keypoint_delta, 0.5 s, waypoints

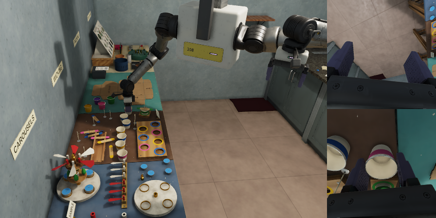R -218 947 1535, 0 100 0, -12 0 99, 52. L 432 373 823, 0 100 0, -88 0 47, 94. Base. Camera 1000, 1 53 85, 100 -3 0

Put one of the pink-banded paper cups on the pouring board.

R540425455499500505500500497 L500500500 B500500500
